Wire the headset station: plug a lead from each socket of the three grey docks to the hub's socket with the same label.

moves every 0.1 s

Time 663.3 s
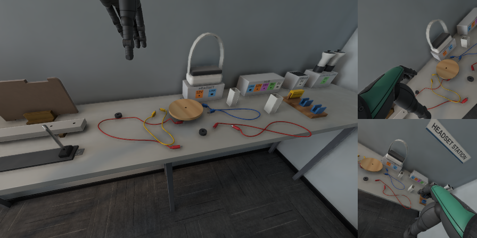C539 R601504306501600500500500600096t515488623i521606624m504606625r487607622l472604602e625519233 L474518337501600500500500400096t515512623i521394624m504394625r487393622l472396602e407508275 E500523

hold
hold
R500501500e501499498 L500501500e499498499
Re501496495 Le498496498
Re502493492 Le497493496
R500501499e502492490 L500502500e497492496
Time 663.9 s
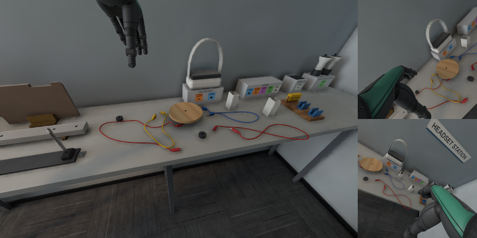C538 R601508308501600500500500600096t515488623i521606624m504606625r487607622l472604602e625522233 L474522339500600500500500400096t515512623i521394624m504394625r487393622l472396602e407510276 E500523

Re503490488 Le497488494
Re503489487 Le496487494
Re503487486 Le496485493
Re503486485 Le496485493
Re502485485 Le496484493
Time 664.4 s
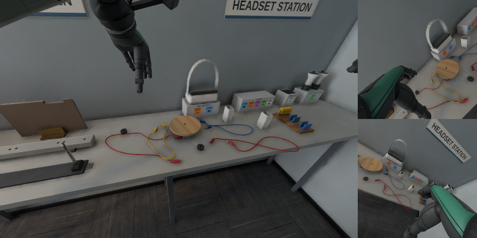C535 R601521314501600500500500600096t515488623i521606624m504606625r487607622l472604602e626529233 L475535346500600500500500400096t515512623i521394624m504394625r487393622l472396602e405517280 E500523

Re502485486 Le497484493
Re502485487 L499500500e497485494
Re502485487 Le498485494
Re502484487 Le498484494
R500500499e501484488 L500500500e499484494
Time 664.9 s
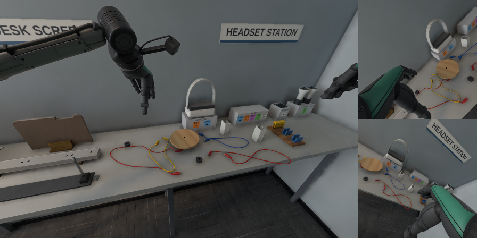C531 R601535321501600500500500600096t515488623i521606624m504606625r487607622l472604602e627535232 L474549352500600500500500400096t515512623i521394624m504394625r487393622l472396602e404522283 E500523

Re501486489 Le499486495
Re501488491 Le499489496
R500500500e501491494 L500500500e499491497
R500499500e500493495 Le499493497
Re500495497 L500499500
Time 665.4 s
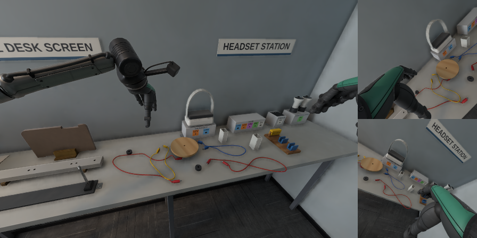C530 R601544324501600500500500600096t515488623i521606624m504606625r487607622l472604602e628537232 L475557355500600500500500400096t515512623i521394624m504394625r487393622l472396602e404525284 E500523

hold
hold
hold
E500506
E501523
